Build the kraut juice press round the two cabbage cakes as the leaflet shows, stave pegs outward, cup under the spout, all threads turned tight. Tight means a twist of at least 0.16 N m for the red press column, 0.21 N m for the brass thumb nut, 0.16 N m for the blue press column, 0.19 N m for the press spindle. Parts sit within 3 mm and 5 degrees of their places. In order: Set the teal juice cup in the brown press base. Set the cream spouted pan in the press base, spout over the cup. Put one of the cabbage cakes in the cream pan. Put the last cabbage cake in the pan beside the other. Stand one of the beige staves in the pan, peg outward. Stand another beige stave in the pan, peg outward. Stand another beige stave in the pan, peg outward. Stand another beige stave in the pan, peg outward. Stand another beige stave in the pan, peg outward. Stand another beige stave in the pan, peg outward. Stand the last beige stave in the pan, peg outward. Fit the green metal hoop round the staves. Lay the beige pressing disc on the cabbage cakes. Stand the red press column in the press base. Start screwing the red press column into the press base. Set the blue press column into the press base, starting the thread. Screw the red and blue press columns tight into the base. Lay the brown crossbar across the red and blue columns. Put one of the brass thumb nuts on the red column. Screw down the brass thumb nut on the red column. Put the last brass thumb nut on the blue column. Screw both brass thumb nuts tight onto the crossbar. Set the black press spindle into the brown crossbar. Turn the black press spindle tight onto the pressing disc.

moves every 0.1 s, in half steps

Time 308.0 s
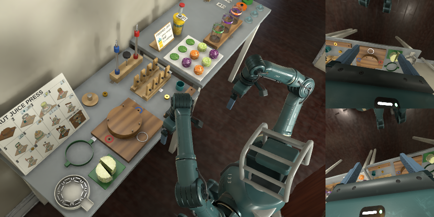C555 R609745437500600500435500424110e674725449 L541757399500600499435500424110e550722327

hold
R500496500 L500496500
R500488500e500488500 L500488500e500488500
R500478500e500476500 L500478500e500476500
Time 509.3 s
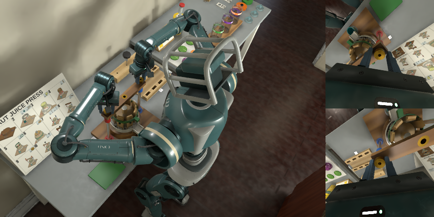C555 R506777479499600502418501442029e559722533 L471778433500600500401500490040e447727362

R500502500500618503500e499482496 L500500500502384499500e504486495
R499502498501618502500 L500500500500378500500
R499502498500618503500 L500500500500380500500
R500502500500618503500e501484494 L500500500502380499500
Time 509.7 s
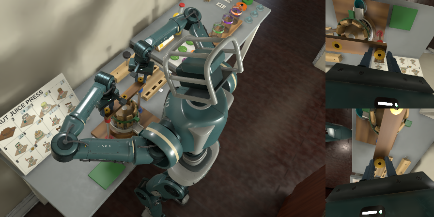C555 R506777479501600502401501513029e559719532 L471778433500600500434500425040e447725362

R500502500498618501500 L500500500502380499500
R499502498500618503500 L500500500502378499500e503484498
R500500500500618503500 L500500500502380499500
R500500500500618503500e505478494 L500500500502380499500
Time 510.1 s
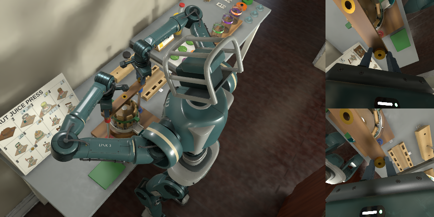C555 R506777479502600500455501589029e559715531 L471778433500600500526500404040e448722361

R499500498501618502500 L500500500502380499500
R499500498500618500500 L500500500500378500500e504484502
R500500500500618503500 L500500500499378498500
R500500500501616502500e507474492 L500498500502380499500
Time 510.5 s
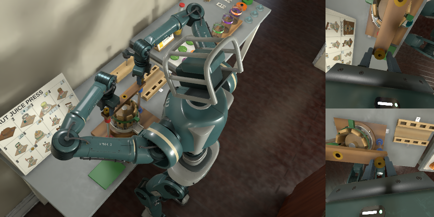C555 R506777479502600499538500593029e561711530 L471778433500600499591500459040e448720361

R499500498500618500500 L500500500502380499500
R499500498498618501500 L500500500502380499500e506484501
R500500497500616503500 L500500500502380499500
R500500497500618503500e508470487 L500500500500380500500
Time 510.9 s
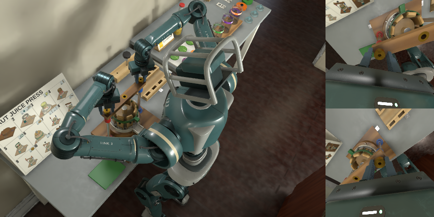C555 R506778479501600498595500532029e562706528 L471778433500600500590500544040e449717361

R499500498498618501500 L499500498500378500500
R499500498498608501511 L500500500502380499500e506482498
R500500497498568501500 L500500500502380499500
R502500499500516500500 L500500500500380500500
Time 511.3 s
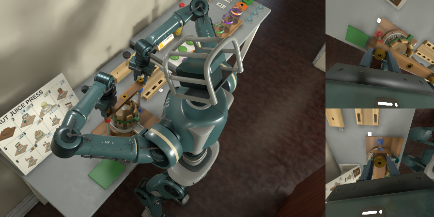C555 R506778479499600498592500462040e563701526 L471778433500600500523500597040e450713361

R500500500500454500500 L501500502502380499500
R498500501500406500500 L500500500502380499500e508480501
R498500501500384500500 L499500498500380497500
R501500502502382499500 L500500500500388497479
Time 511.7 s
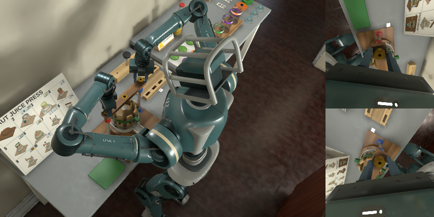C555 R506778479500600498599500515040e562705528 L471778433500600500440500580040e452710361

R501500502502380499500e493522508 L500500500500430500500
R500500500500380500500 L500500500500484500500
R500500500500380500500 L500500500500546500500
R500502500500380500500 L500500500498594501500e496510501
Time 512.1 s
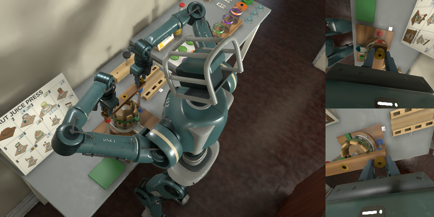C555 R506777479501600499551500586040e561710530 L471778433500600500427500569029e452710361

R500500500500380500500 L500500500498616501500
R500500500502380499500e495514504 L500500500498620501500
R500500500502380499500 L500500500498620501500
R500500500500380500500 L500500500498620501500e494514502
